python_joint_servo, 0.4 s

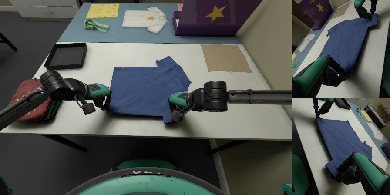R joints 89 63 -111 138 43 -58 58, 335 -120 833, -16 -9 -98, 85 49 -19, 0, tips 14 40 124, 21 52 126, 4 51 125, -12 47 122, -28 49 109. L joints 13 60 -28 132 50 -67 10, 373 173 834, -9 8 -99, -77 63 12, 0, tips 16 -38 125, 22 -50 125, 8 -48 126, -13 -47 122, -27 -49 110. Torso joints 257. Base. Head 0 51. Camera 122 0 1296, 54 0 -84, 0 -100 0
right.servo_j([1.552, 1.092, -1.945, 2.401, 0.754, -1.020, 1.020])
right.gripper.move(0.000)
right.move_thumb(0.014, 0.040, 0.124)
right.move_index(0.021, 0.052, 0.126)
right.move_middle(0.004, 0.051, 0.125)
right.move_ring(-0.012, 0.047, 0.122)
right.move_little(-0.028, 0.049, 0.109)
left.servo_j([0.229, 1.040, -0.485, 2.296, 0.865, -1.167, 0.180])
left.gripper.move(0.000)
left.move_thumb(0.016, -0.038, 0.125)
left.move_index(0.022, -0.050, 0.125)
left.move_middle(0.008, -0.048, 0.126)
left.move_ring(-0.013, -0.047, 0.122)
left.move_little(-0.027, -0.049, 0.110)
torso.move(0.257)
base.move(0.000, 0.000, 0.000)
head.move(0.001, 0.892)

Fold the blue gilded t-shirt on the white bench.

right.servo_j([1.512, 1.067, -1.960, 2.385, 0.716, -1.021, 1.044])
right.move_thumb(0.019, 0.070, 0.109)
right.move_index(0.019, 0.032, 0.117)
right.move_middle(0.005, 0.042, 0.121)
right.move_ring(-0.012, 0.048, 0.122)
left.servo_j([0.189, 1.049, -0.500, 2.291, 0.835, -1.132, 0.175])
left.move_thumb(0.019, -0.072, 0.109)
left.move_index(0.018, -0.030, 0.117)
left.move_middle(0.005, -0.039, 0.121)
left.move_ring(-0.013, -0.048, 0.122)
head.move(0.001, 0.891)
